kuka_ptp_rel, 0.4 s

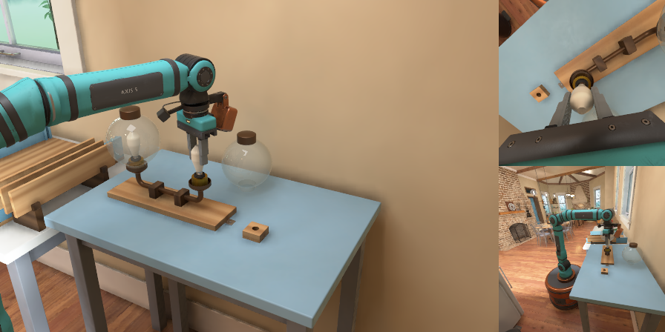R joints -26 -1 93 0 88 4, 589 253 174, 0 0 -100, -37 93 0, 36. Base. Camera 362 -842 698, 28 85 -44, 95 -32 -1

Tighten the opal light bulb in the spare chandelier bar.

PTP_REL {A1 -0.04, A2 -0.06, A3 0.09, A4 -0.02, A5 -0.15, A6 47.27}
GRIP(32.8)
